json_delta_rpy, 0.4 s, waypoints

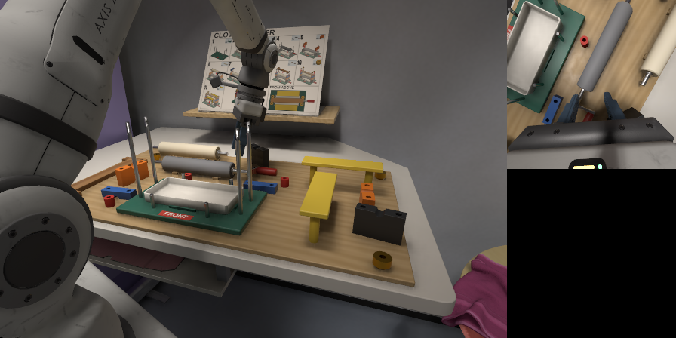R 563 186 84, -21 17 -96, 64 77 0, 47. Camera 41 -282 299, 73 58 -36, 62 -79 -2

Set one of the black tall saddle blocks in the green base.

{"arm": {"position": {"x": 94.4, "y": 11.1, "z": 10.6}, "rotation": {"roll": 7.3, "pitch": 8.1, "yaw": 22.3}, "grip": 0.81}}
